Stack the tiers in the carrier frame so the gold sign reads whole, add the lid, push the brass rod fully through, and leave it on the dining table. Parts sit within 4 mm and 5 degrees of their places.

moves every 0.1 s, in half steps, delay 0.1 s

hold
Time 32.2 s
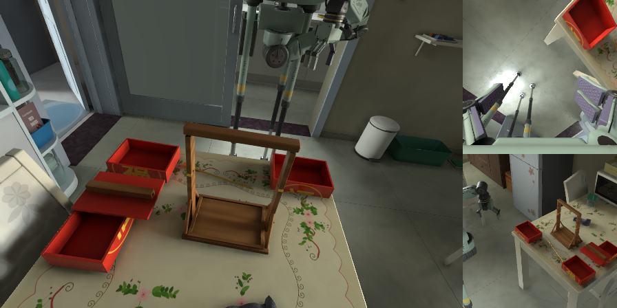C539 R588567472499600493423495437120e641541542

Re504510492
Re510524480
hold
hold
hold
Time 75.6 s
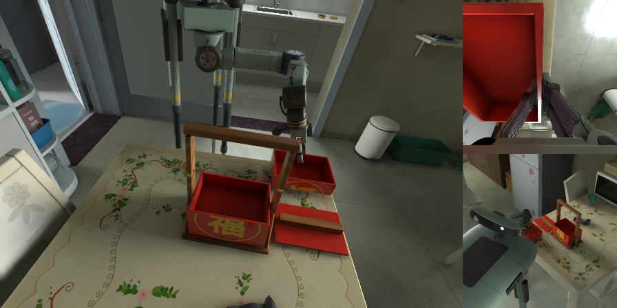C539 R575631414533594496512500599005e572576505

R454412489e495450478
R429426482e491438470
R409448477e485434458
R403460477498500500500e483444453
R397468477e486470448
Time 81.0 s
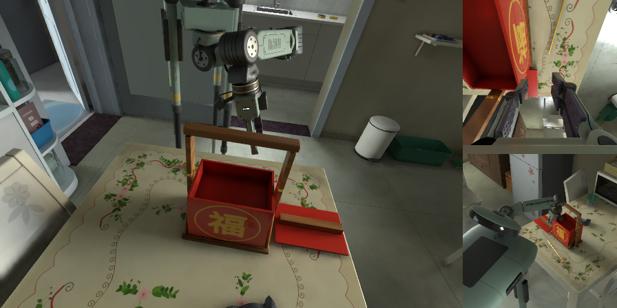C539 R530594379526596488516508598052e554548466

R614512506492502514529e546532564
R612514504490502514500e538534553
R608520497490502514524e533540547
R602534487489502516500e525546531
R593548475487502516512
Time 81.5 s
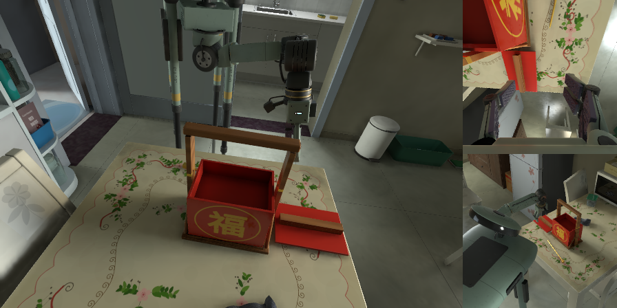C539 R555598379514597481516517597092e562555477

R575566460487502518500
R554576448487502516500
R532584439488502514500
R518582437490502512500e487554460
R508566448492500510500e489538468
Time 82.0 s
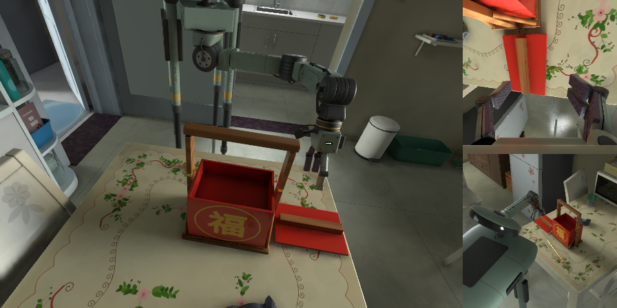C539 R571616367500596471514529595099e565571475

R501544464494500506500
R499522480
R498514490
hold
hold
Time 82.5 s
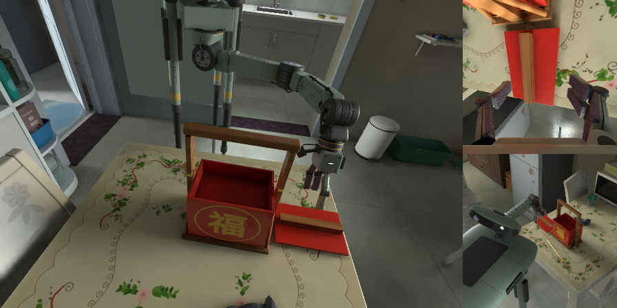C539 R572624360496595468513533594100e562578469

hold
hold
hold
R498520492500500502500
R495542484498500502500
R495560478
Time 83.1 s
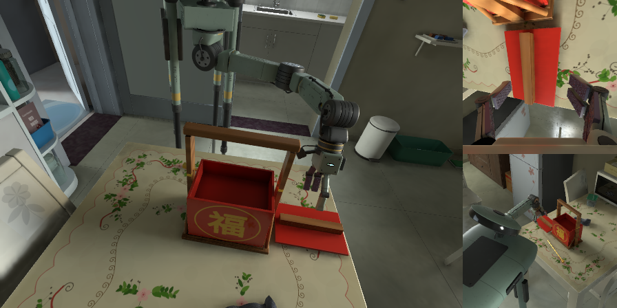C539 R571628359495594467513533593099e562580468

R497560478500500500496
R497548484
R496534490
R500516494e498502498
hold
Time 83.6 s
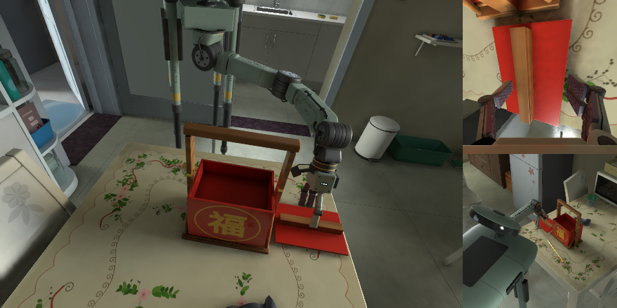C539 R570638355495594467513533593095e560585465

hold
R500498500500500500474
hold
hold
hold
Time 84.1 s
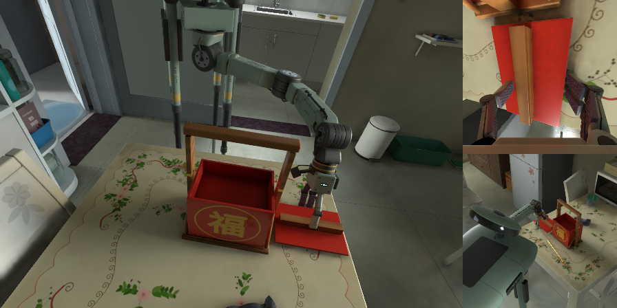C539 R570639355495594467513533593089e560585465

hold
hold
hold
hold
hold
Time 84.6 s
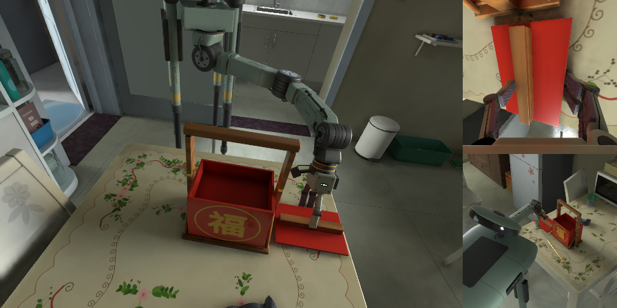C539 R570639355495594467513533593087e560585464

hold
R500474500
R500446500
R500414502498500500500
R504400510
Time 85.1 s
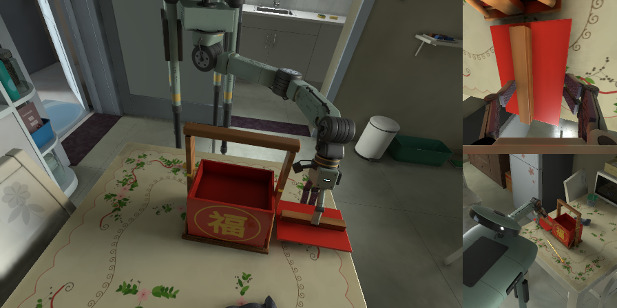C539 R570632355495594468513533594086e560583464

R517408539e519450537
R528430569
R537446589
R537450593
R533454593498500502500
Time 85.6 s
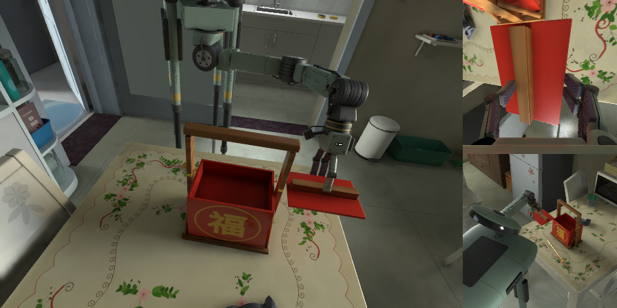C539 R576612369495594467513534593086e565573475

R525452595e523482591
R503450596
R473448585
R434456558
R407466533500502502500e503486538
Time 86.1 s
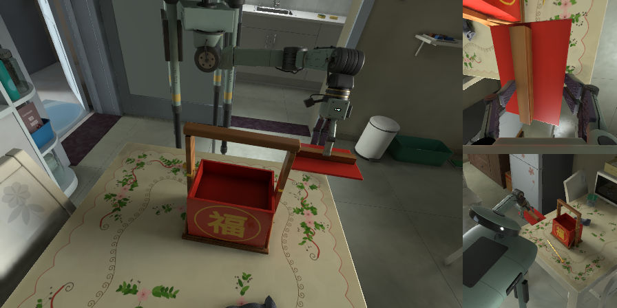C539 R577600392495594466513535593086e570570497

R392478511e500484514
R390484500e498484498
R388486494498500502500e496486486
R386484492e495482478
R386484494e493478472
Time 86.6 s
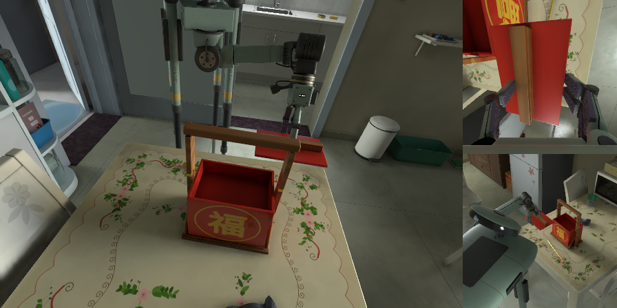C539 R549595394495593465513536593086e570565500

R388484494e491476468
R390484494e489476462
R398486495e487476460
R422488496498502500500e489480468
R444492498e493488478
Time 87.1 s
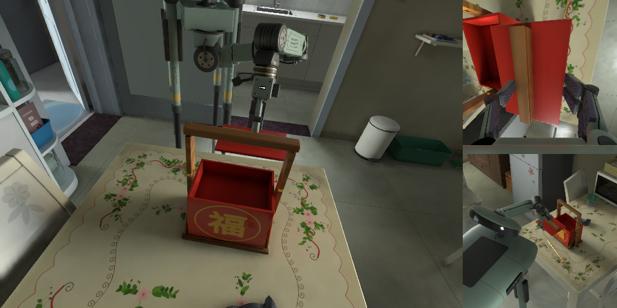C539 R522591392495593465513536593086e568559492

R470494499498500502500e496494490
R486496500
hold
hold
hold
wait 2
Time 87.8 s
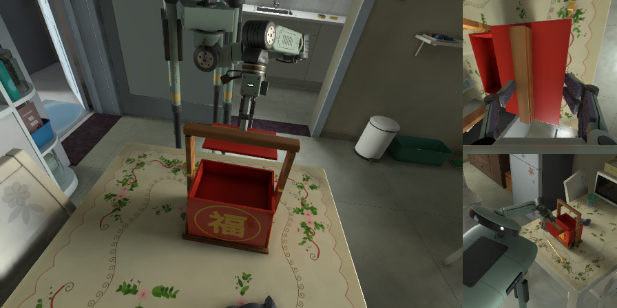C539 R516591392494593464513536592086e567557488

R497504476
R494508452
R490512432
R490510428
R488506426e474498437
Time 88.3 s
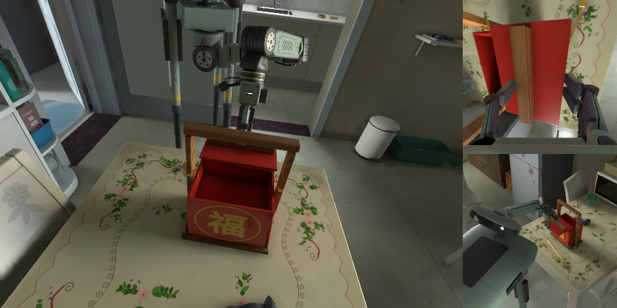C539 R515593382494593465513536592086e564557481

R488504424e470494437
R488502424e468494439
R488502428e468498441
R492502440e472500451
R494502452500500500500
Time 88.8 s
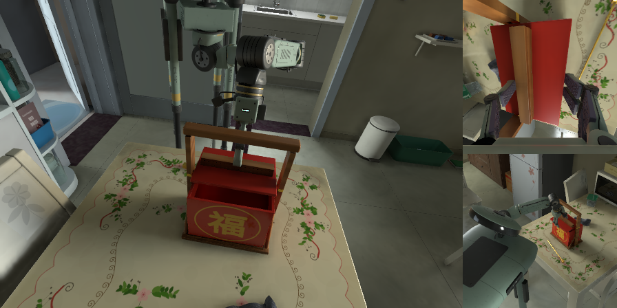C539 R512594363494593465513536593086e557557465

R497506468502500498500
R497510482504500498500
R498512492506500498500
R498510496506500500500
R500506498504500500500
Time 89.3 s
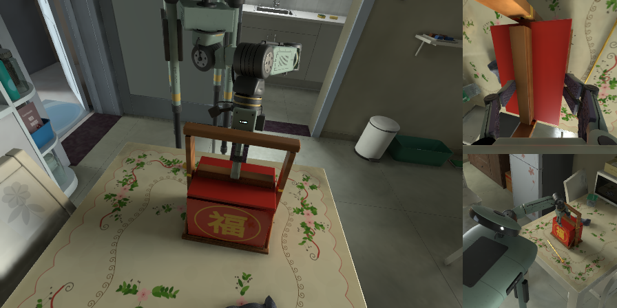C539 R511597357495595469513532594086e552558457

hold
hold
hold
R500500500500500500514
hold
hold
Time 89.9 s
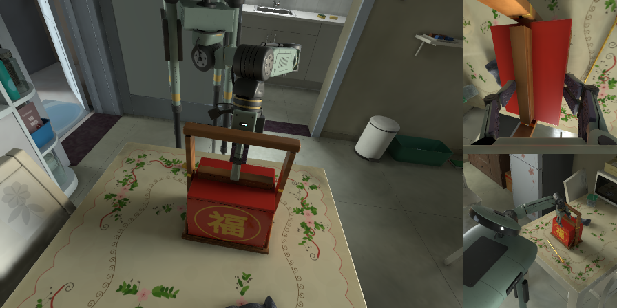C539 R511597357495595470513530594087e551558456

hold
hold
hold
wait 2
R503486516
R505474536
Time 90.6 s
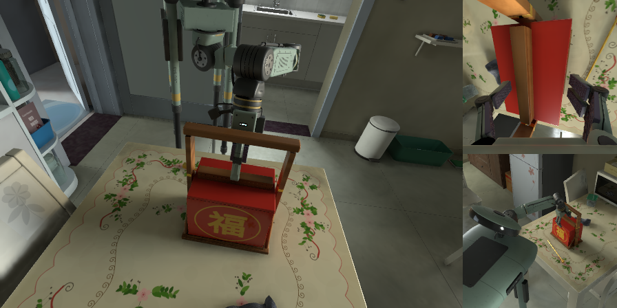C539 R511597357495595470513530594100e551558456

R510472566e530480553
R511482590500500500494
R507492606500500498500
R493502606502502496473
R463520589502504488500e517486545
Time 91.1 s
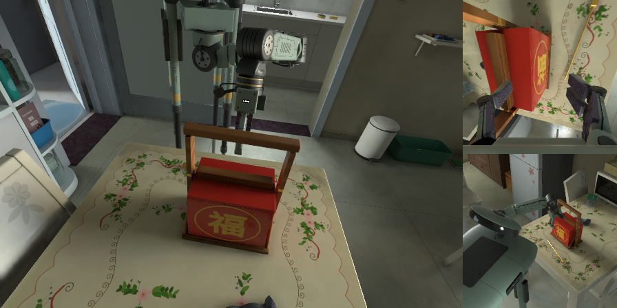C539 R513592377496595469514531594094e559555470

R436536570505506482465e500478512
R418546551505508480500e481472477
R415554541507508480473e471478455
R413558539511508480500e460476439
R413560539513508480486
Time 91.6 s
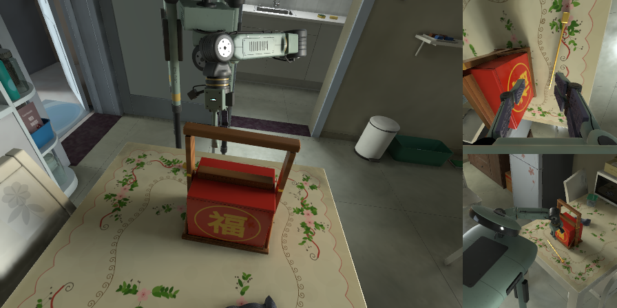C539 R496603392510595472523525594050e558550471

R417560537515506480500
R417562537517506481500
R421560533517506483500
R427558534517506485500e426502424
R441546528514504486500
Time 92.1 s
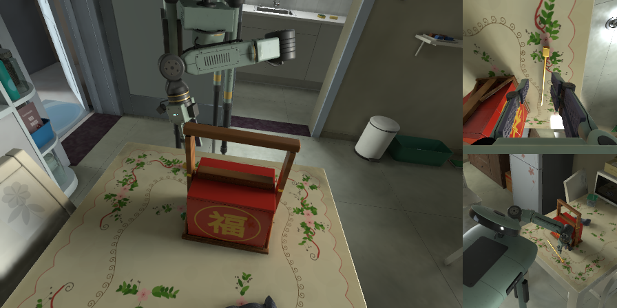C539 R475618402525595484532508595041e543548451

R459532519510504490500
R478516509
R492508504502500500500
hold
R498500500
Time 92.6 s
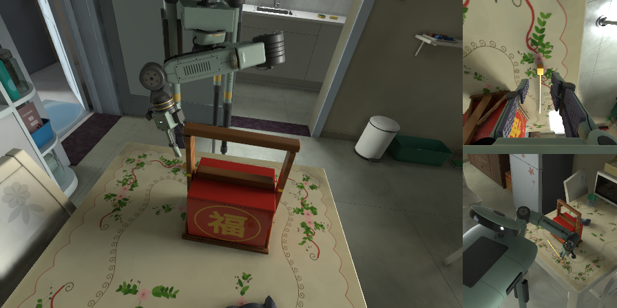C539 R468624405530595489534500594041e533549441

hold
hold
hold
R500522500500500500491
R500544500500500498490
R498560500
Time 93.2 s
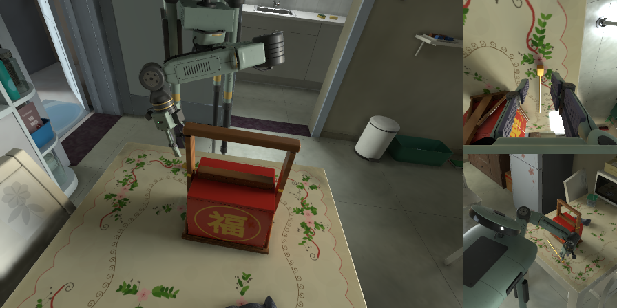C539 R467626405530595489533500594040e533550441

R498560500500500500491e494530486
R500552502e500522492
R500534500
R500518500
hold
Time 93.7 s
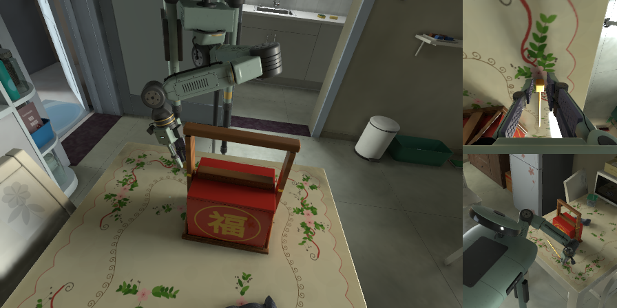C539 R467639405531595489534500594025e531556438

hold
R500500500500500500475
hold
hold
hold
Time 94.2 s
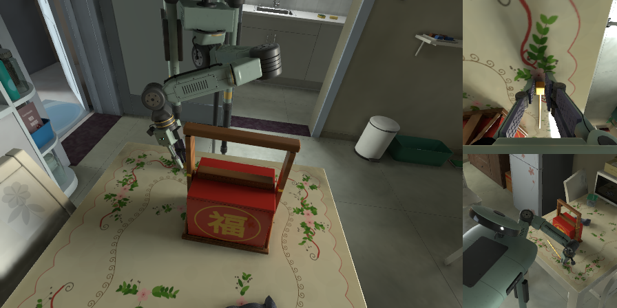C539 R467640405531595489534500594017e531557437

hold
hold
hold
hold
hold
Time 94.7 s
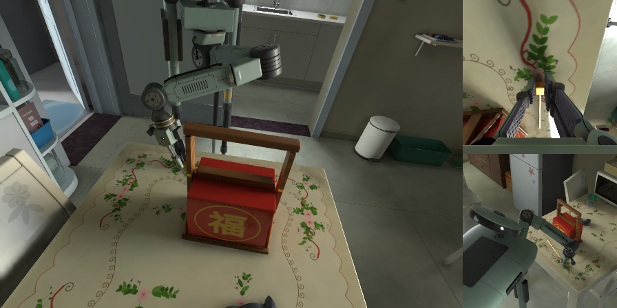C539 R467640405531595489534500594016e531557437

hold
R500474500
R500448500
R492422500e496458512
R478410499e484452507
R450416498500498498500e458458489
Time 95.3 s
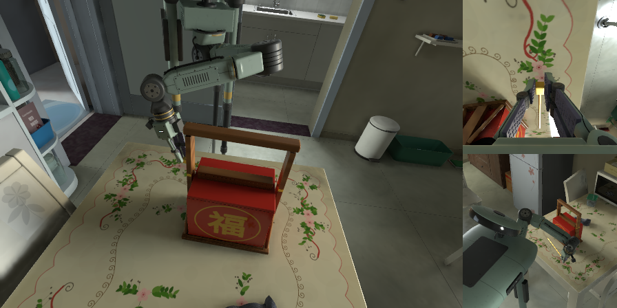C539 R467631405530595489533500594016e532552439

R426430498500496498500e435470472
R406450497500494498500e415476461
R398462497500494498500
R396468499500494498500
R396468497498494500500
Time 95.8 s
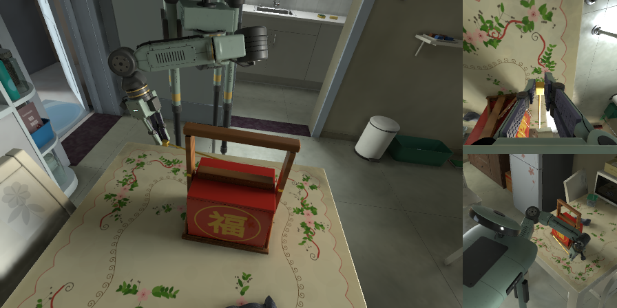C539 R448614405532594491530499595016e515545433

R400468493498494500500e405492477
R402466487498494500500e402490483
R405466473498492500500e400494487
R411466455498492498500
R430468434498492498500
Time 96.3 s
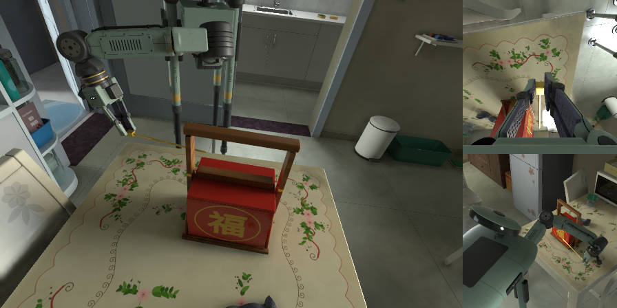C539 R422606402533594492524499597016e490543427

R451470416498492498500
R471472401498492500500
R487478398498494500500e434512502
R497480396498494500500e430514504
R499482402498496498500e424520510
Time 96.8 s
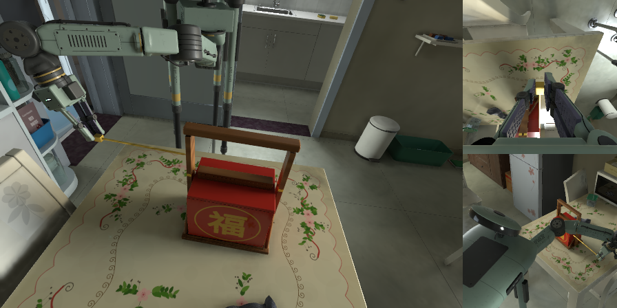C539 R410598378535594496516499599016e465548426

R503486422496496498500
R502492446496498498500
R503496468
R503498484
hold
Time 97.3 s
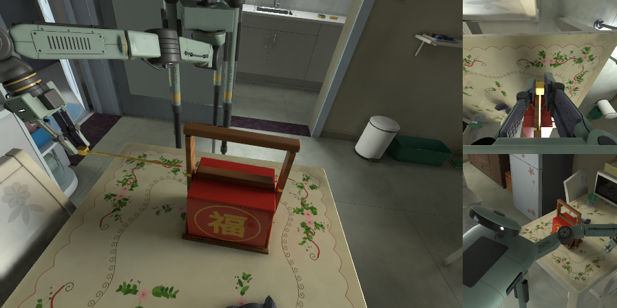C539 R410595364535594496513499599016e453551428

hold
hold
hold
hold
R510500496
R518500497
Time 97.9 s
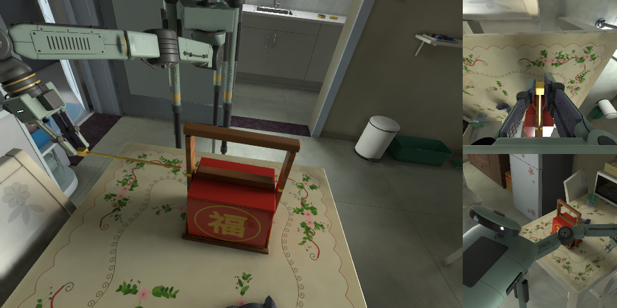C539 R410595363535593495514500599016e453551428

R522498495
R518498499502500502500
R516500499
R514500498
R510500498
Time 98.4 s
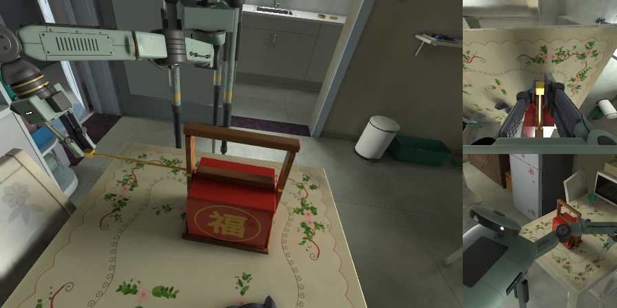C539 R415595362534594496514499599016e458551427

hold
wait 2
R504500500
R508500498
R512500498
R514500496
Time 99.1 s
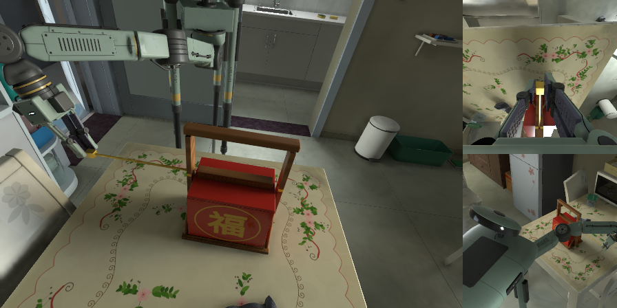C539 R416595362535594496514499599016e460550426

R516500497
R518500497
R518500497498500498500
R518500497
R518500497
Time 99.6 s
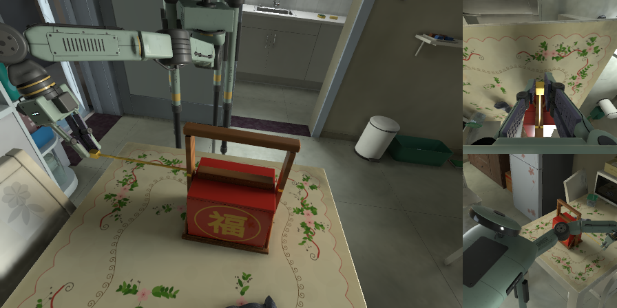C539 R418595362534594495514500599016e464550426

R520500497
R518500497
R518500497
R518500497
R518500497
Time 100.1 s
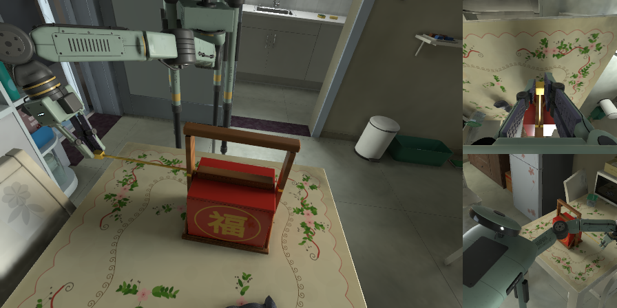C539 R421595362534594495514500599016e466549425

R518500497e512492502
R518500497
R518500497
R518500497
R518500497
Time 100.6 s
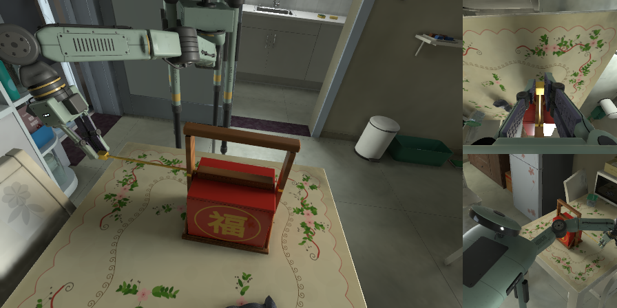C539 R424595361535594495514500599016e469548425

R516500497
R516500497
R516500497
R518500497
R518500497
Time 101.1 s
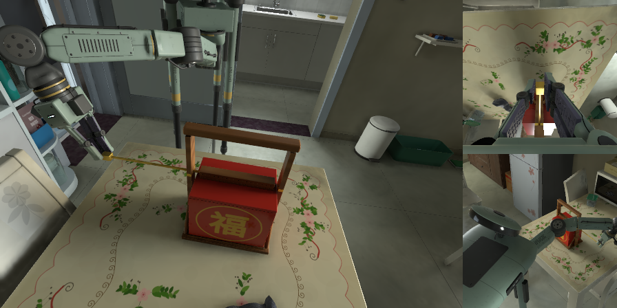C539 R426595361535594495514500599016e471548425

hold
hold
hold
R518498497
R530498495
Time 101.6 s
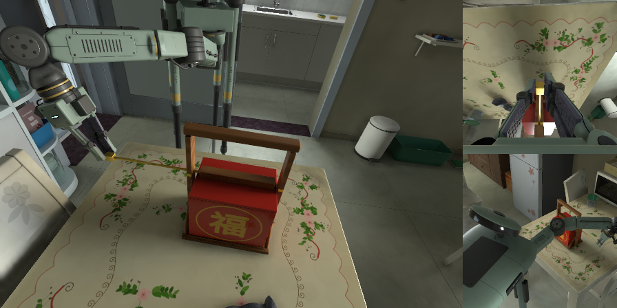C539 R428595361535594495514500599016e473548425

R536500493
R536500493
R536500493
R538500493
R538500493
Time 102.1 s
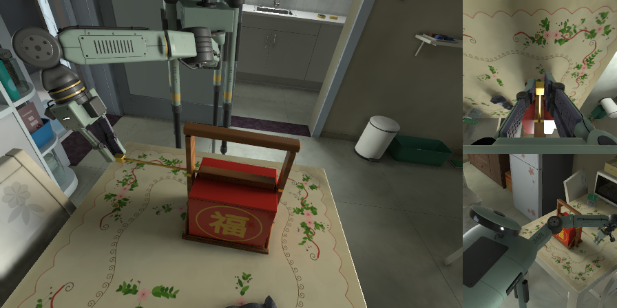C539 R435595360534594495514500599016e480547425

R538500493e526492503
R538500493e526490505
R538500495
R538500495
R538500493
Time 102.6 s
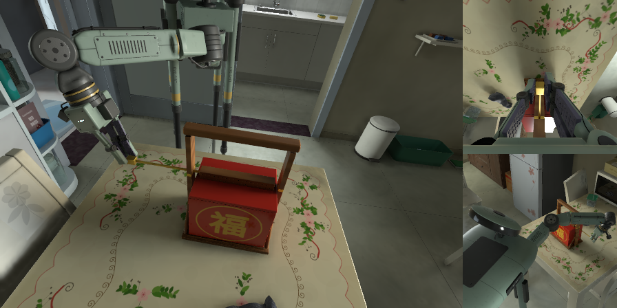C539 R442595359534594495514500599016e485546425

R538500493
R538500493
R538500493
R536500495
R526500497
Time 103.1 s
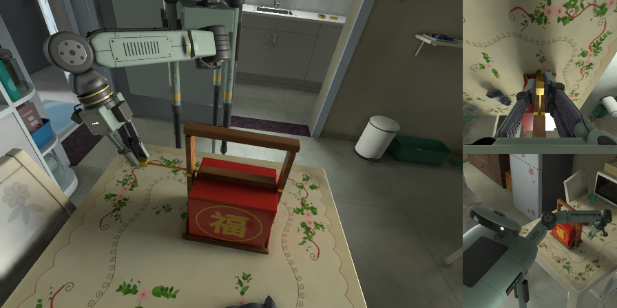C539 R450595357534594495514500599016e490546426

hold
hold
hold
R518498497
R530498495
R538500493
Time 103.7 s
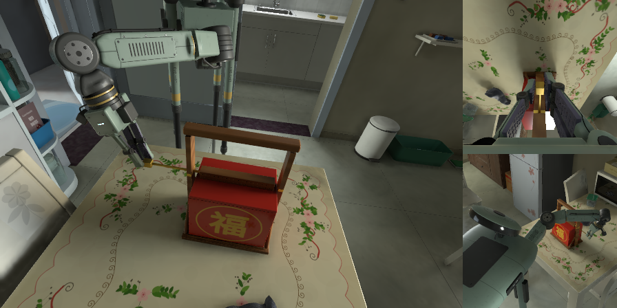C539 R453595357534594495514500599016e492546426

R538500495e522492507
R536500495e520492507
R538500495e520494507
R538500493
R538500493500498498500
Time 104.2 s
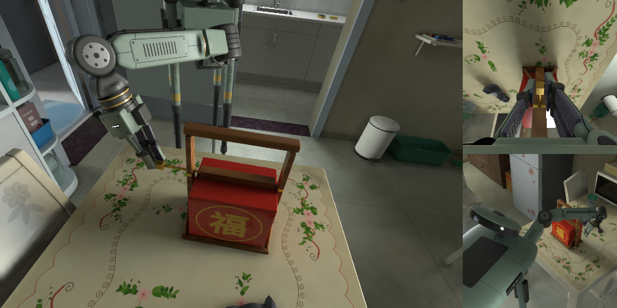C539 R460595356534594495514500599016e498544427

R538500495
R538500495
R538500495
R538500495
R536500495
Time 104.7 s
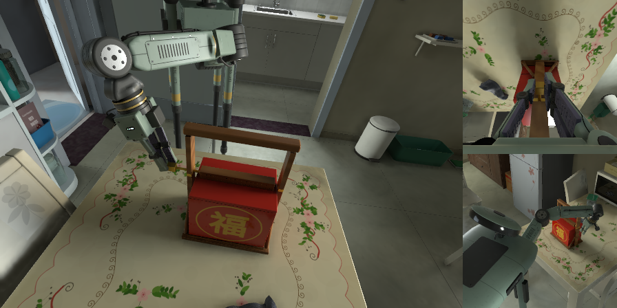C539 R468595355534594495514500599016e502544428

R538500495
R538500495
R536500495
R526500495
hold
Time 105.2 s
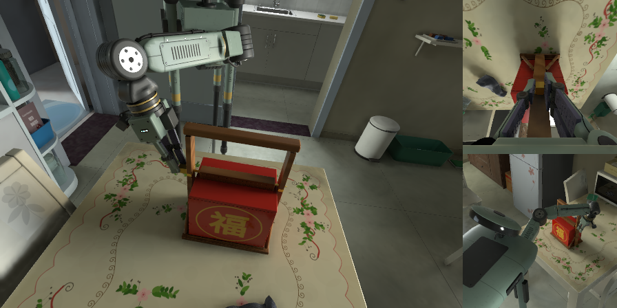C539 R475595354534594495514500599016e507545430

hold
hold
R500500500
R494500500e492494500
hold
R496498500500500500518
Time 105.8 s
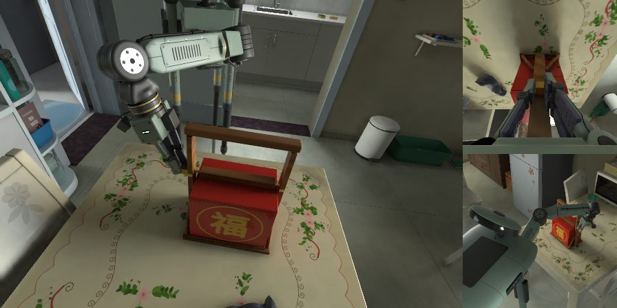C539 R475595354535594496513500599016e507545430

hold
hold
hold
hold
hold
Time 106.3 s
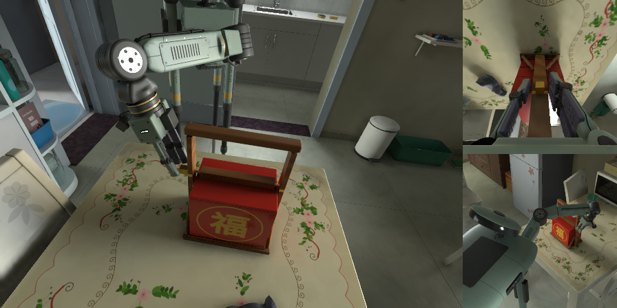C539 R474595354535594496513500599034e506544430

R496498502
R480492503
R460484509
R445472524494500504500
R441462542490502508500
R454456563482504513500
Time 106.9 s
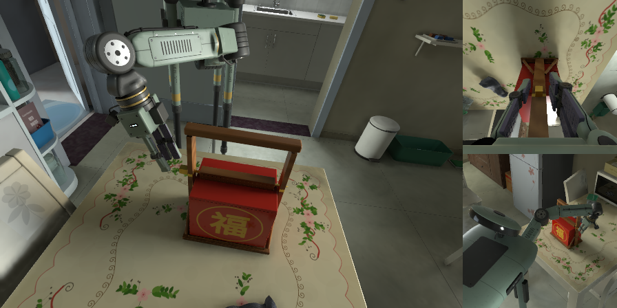C539 R467592356534594494513501599034e503543429

R466454575477504517500e575474540
R475456581475504519500e585494539
R478458575477504517500e573508530
R482468559484504513500
R487478540490502510500
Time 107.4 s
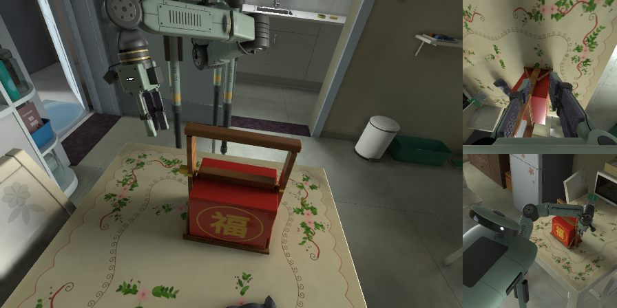C539 R458581374521594475516522596034e520538438

R493490522494500506500
R498496510
hold
hold
hold
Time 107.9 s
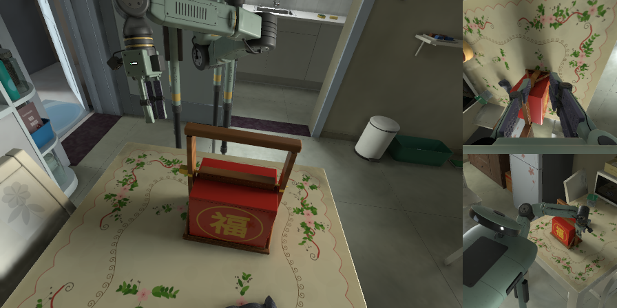C539 R456578380516594469515529595034e524538441

hold
hold
hold
hold
hold
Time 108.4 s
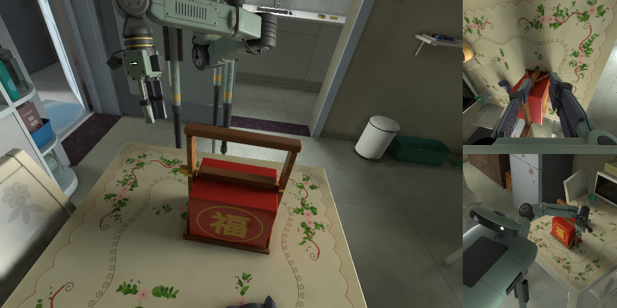C539 R456578380516594469515529595034e524538441

hold
hold
hold
hold
hold
